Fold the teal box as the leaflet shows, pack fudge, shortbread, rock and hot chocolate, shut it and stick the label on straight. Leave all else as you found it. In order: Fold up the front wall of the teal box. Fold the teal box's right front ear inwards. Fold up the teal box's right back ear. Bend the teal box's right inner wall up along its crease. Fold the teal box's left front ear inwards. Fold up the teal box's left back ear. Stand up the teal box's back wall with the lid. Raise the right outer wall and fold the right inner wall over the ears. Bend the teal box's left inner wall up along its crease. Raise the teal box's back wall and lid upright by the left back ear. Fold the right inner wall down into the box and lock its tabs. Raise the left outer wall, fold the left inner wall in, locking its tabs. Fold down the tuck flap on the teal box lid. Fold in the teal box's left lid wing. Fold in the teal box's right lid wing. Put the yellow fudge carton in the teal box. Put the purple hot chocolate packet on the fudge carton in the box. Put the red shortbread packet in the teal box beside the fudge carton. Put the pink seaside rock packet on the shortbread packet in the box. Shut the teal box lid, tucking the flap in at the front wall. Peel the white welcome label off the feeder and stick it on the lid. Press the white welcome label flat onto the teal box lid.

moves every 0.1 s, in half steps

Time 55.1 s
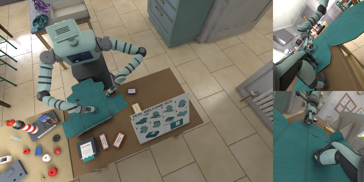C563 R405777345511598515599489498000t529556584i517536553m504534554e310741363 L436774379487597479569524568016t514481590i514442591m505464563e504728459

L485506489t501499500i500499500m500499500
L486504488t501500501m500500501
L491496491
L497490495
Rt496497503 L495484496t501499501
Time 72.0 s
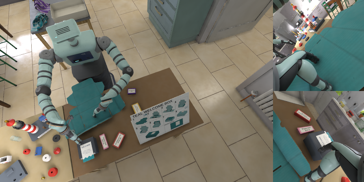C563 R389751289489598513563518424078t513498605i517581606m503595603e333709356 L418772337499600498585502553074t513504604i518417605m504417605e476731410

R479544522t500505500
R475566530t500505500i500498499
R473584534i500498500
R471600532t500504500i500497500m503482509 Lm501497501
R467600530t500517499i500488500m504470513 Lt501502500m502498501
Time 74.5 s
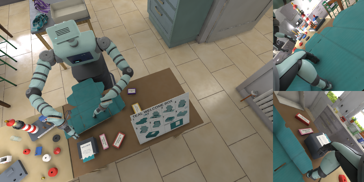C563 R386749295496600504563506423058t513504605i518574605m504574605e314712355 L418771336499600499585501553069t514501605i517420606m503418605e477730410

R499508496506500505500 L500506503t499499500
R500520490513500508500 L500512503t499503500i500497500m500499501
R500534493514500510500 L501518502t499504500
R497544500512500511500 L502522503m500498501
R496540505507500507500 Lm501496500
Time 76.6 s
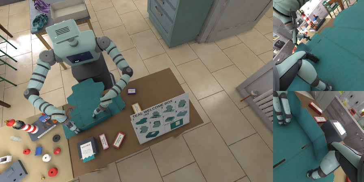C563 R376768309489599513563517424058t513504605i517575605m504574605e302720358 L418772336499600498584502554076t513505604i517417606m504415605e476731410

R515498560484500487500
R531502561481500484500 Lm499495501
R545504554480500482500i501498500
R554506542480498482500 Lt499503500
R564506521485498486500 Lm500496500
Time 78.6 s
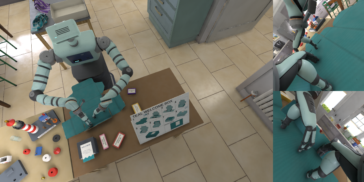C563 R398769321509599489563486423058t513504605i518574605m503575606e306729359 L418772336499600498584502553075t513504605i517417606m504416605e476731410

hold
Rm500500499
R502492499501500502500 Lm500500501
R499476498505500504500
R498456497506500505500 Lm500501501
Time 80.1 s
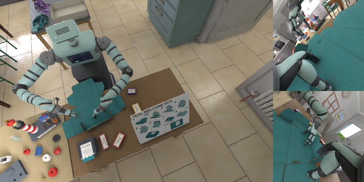C563 R372752326520597486596478481058t513504605i518574605m503575605e279719368 L418772336499600498585502553076t513505604i518417606m504416605e476731410

R416538523496480498500m500499500
R431540520500492500500 Lm500503501
R452532515
R473520510 Lt501499501
hold
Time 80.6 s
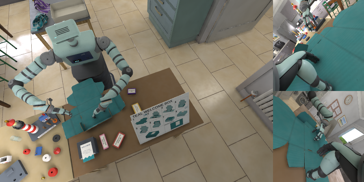C563 R357760330521597486596477487058t513504605i518574605m504574605e266720378 L418772336499600498585502553076t513505604i518417606m503416605e476731410

Lm500503502
hold
R503498500500500500500 L503500500500500500500m500504502
Lt501499500
Lm499504501
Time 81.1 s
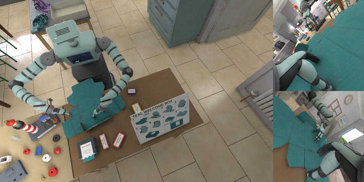C563 R358760330521597486597477487058t513504605i518574605m504574605e266720378 L418771336499600498585502553075t514505604i518417606m504417606e476731410

hold
Lt499499500
L502508503m499503500
R500500500 L505518504
R500502500501500502500 L506522505503500498500m499503500
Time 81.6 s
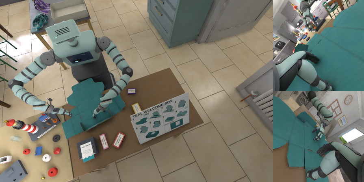C563 R357759330521597486597477487058t513504605i518574605m504574605e265720378 L418772336499600497585502553075t512505604i518417606m503417605e476731410

Lt500498501
L508522504
hold
Lm501504501
R503498500
hold
R504496502
Lt501500500
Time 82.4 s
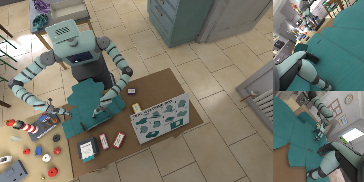C563 R357760331521597487597478487058t513504605i518574605m504574605e266720378 L418772336500600498585501553074t512504605i518417606m503416605e476731410

Lm501505501
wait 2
Ri499501500
Rt500497500i498505500m500490498 Lt502500499i499500499
Rt500492500i497510500m500472485 Lm502505501
Rt500488499i496512499m501467469 Lm502506502
Rt500489498i497510498m502476464
Rt500493499i498505499m501489476
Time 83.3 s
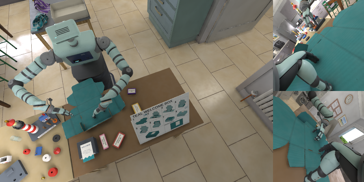C563 R357760331521597487597478487058t513493604i514587604m505540576e266720378 L418772336499600498585502553075t513504604i517417605m504415605e476731410

Lt501500501i500500501
Rm500499494 Lm501507502
hold
Lm501507501
R503502500t500505501i499491499 Lt501501500m501507501
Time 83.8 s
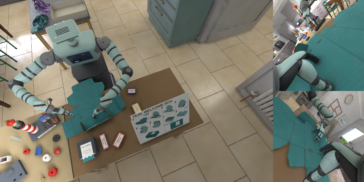C563 R357760331521597487597478487061t513490603i513589604m505537563e266720378 L418772336499600498584502554075t513504605i517417606m504416605e476731410

R503508500t500509500i499484492
R503512500t500511495i500484488
R503514500t500513489i501489489 Lm501507501
R503514500t500511487i501490494
R502514499t500511491i501490498
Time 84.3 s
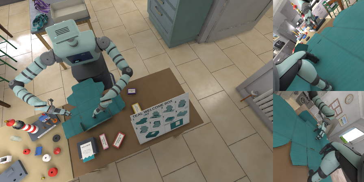C563 R357763331521597487597478487035t513505597i513568593m505537562e266722378 L418772336499600498584502554075t513504605i517417606m504416605e476731410

R502524499t501511495i501495499
R502544499500498500500t501509499i500497500 L506522505
R503550500t500504499i501493498m500500499
R504542502t499497500i500498500m501500500 Lm501508502
R509526506t500501500
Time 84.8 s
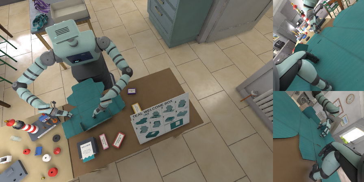C563 R357774330521597487597477488018t513517590i514557591m505537562e267728379 L418772336499600498584502554075t513505605i517417606m503417605e476731410

R515510507m500500501
R519508509t502504501 Lm501508501
R519506509t502504500i501495499m499500500
R516500508t502510498i502488495m500500497
R511494505t503514496i503485493
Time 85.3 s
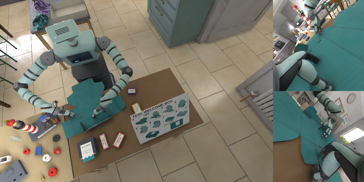C563 R360775332520597487597478488014t511519590i515554590m505537562e268729378 L417772336499600498585502553075t512505604i517417606m503417605e476731410

R511486505t503501501i499505502m500500501
R512478504t504500501m500500502
R513476505 Lt502498500
R512474506t504501500 Lt502497500m501506501
R513470508t505502499 Lm501505502
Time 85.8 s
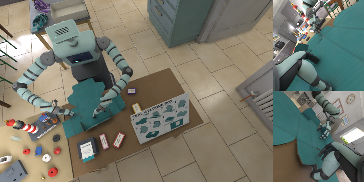C563 R361770333521597487597478488017t512518592i514559592m505537562e268727377 L418772336499600497585502553076t512507604i517417606m504418605e476731410

R519468509 Lt502496501
R524468513t505503498
R529468516 Lt502495502m501505502
R537470521t506504498
R542478524t506504499 Lt502494502m500504502
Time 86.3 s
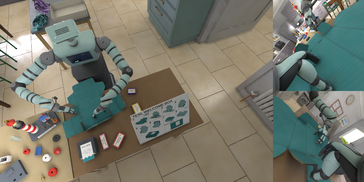C563 R366761335521597487597478488016t512519589i514559592m505537562e270723375 L418772336499600497585503553076t512506604i517417606m504418605e476731410

R544486525t506504500 Lt502494501
R543494523t506502502
R543502523 Lm501504501
R543508523t504497505
R541512523t502495505
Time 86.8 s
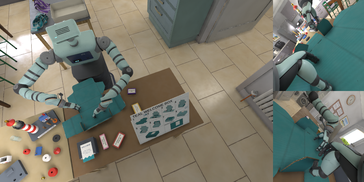C563 R377759342520597487597478488012t518523589i514559592m505537562e276724370 L418772336499600498585502553075t512505604i517417606m504417605e476731410

R538512522t500496503 Lt502494501
R537518521t498497501 Lt502494501
R533524519
R528530515t497499500 Lt502494501
R522532511t498499500
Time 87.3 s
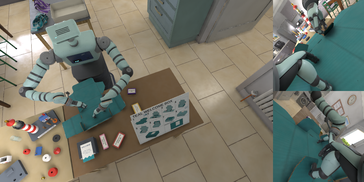C563 R386765347521597487597478488016t516519592i514559592m505537562e283731368 L418772336499600498585502553075t513505604i517417606m504417605e476731410

R516532508t498500499 Lm500504502
R512530506t498500499 Lt502493502
R508526504
R504520502t499501500
R503512500t499501500 Lm500504501
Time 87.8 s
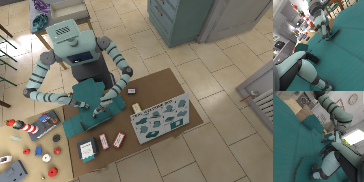C563 R389772349521597487597478488016t513519590i514559592m505537562e285736369 L418772336499600497585502553075t512505605i517417606m504417605e476731410

hold
R503498498t501500501 Lt503493501
R503480498t501499502
R503452498
R502426499t501500501
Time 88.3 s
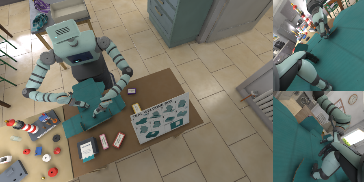C563 R389767348521597487597478488016t513520591i514559592m505537562e285733367 L418772336499600498585502553075t513505604i517417606m504417605e476731410

R494420499502492503500
R481426494506480508500 Lt503492501
R468444489509466513500
R457466484513452518500
R451478483515446518500
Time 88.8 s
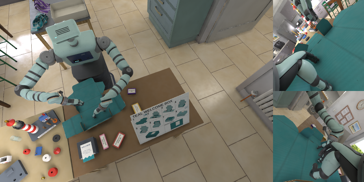C563 R382751347513599497599487511015t514520591i514559592m505537562e284719364 L418772336499600498585502553075t513505604i517417606m504417605e476731410

R451484483515444518500
R457488484514448517500
R466490487512458514500
R477492492507474510500
R490496497502488506500 Lm499505502
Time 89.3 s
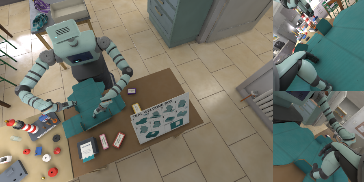C563 R371748344500599510588495547015t514520591i514559592m505537562e290715361 L418772336499600498585502553075t513505604i517417606m504417605e476731410

Lt503491502
hold
hold
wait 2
R499504498
hold
